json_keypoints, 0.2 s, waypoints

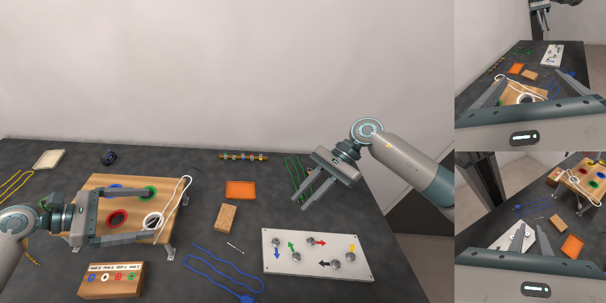R 462 -240 239, -33 61 -72, 88 48 -1, 27. L 450 206 246, 28 -87 -41, -95 -31 0, 128. Base. Head -3 43. Camera 136 -4 760, 73 -4 -68, -5 -100 0
{"right": {"points": [502.5, -312.7, 325.6, 441.8, -251.0, 239.2, 483.0, -228.7, 239.0]}, "left": {"points": [416.1, 310.4, 295.0, 379.8, 183.3, 245.9, 520.5, 229.2, 246.2]}, "base": [0.0, 0.0, 0.000], "head": [-0.052, 0.750]}

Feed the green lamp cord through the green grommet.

{"right": {"points": [502.8, -312.6, 325.5, 442.1, -251.1, 239.0, 483.4, -228.7, 238.7]}, "left": {"points": [416.3, 310.4, 294.9, 380.2, 183.3, 245.8, 520.8, 229.4, 246.0]}, "base": [0.6, 2.8, -0.068]}
